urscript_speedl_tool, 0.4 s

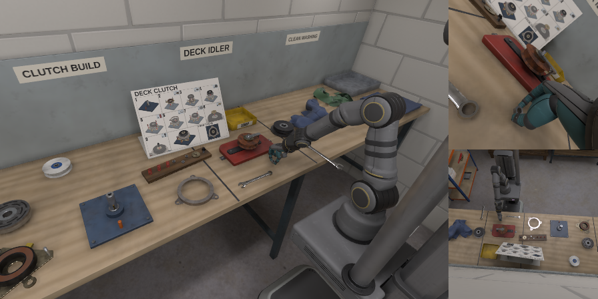R 264 723 878, 0 100 0, -55 0 84, 6, tips 13 26 104, 13 52 105, 5 38 54. Base. Camera 735, 3 61 79, 100 -5 0

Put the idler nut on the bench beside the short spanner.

speedl(in_tool([0.000, 0.000, 0.000, 0.00, 0.00, 0.00]), a=5)
rq_move(237)
set_thumb([-0.001, -0.019, 0.004])
set_index([-0.002, 0.016, 0.005])
set_middle([0.000, 0.000, 0.000])
set_base([0.000, 0.000, 0.000])
